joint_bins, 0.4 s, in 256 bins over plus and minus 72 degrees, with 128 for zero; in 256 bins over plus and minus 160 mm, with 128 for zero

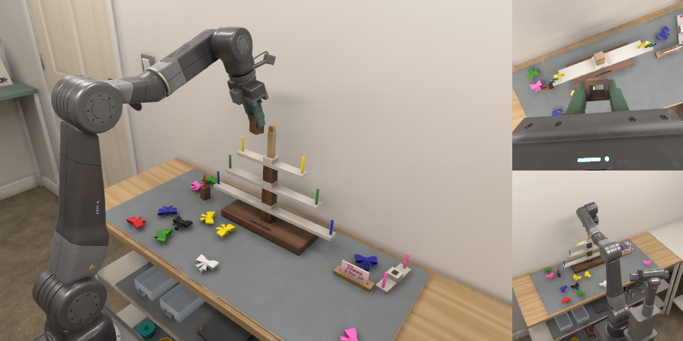R joints 0 24 47 -5 90 14, 616 -83 395, 32 -8 -94, -25 -97 0, 32. Torso joints 336. Base. Camera -161 -703 773, 69 55 -48, 63 -78 2

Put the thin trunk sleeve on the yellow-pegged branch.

134 141 104 137 139 103 50 128 128 128 128
